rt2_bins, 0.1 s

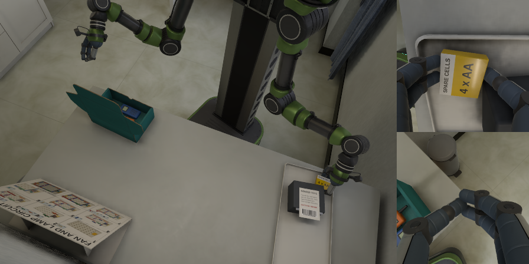R 491 -475 981, 53 -21 -82, -37 -93 1, 0, tips 0 -4 144, 12 4 146, -12 4 146. L 221 622 813, 0 0 -100, 94 33 0, 50, tips 0 33 145, 12 -33 146, -12 -34 146. Base. Camera 878 427 1904, -40 -29 -87, -64 77 4

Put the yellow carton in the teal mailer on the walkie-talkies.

0 128 128 128 128 128 128 255 128 128 128 128 128 128 128 128 128 128 127 147 133 128 127 184 128 128 128 128 128 128 128 128 128 128 128 128
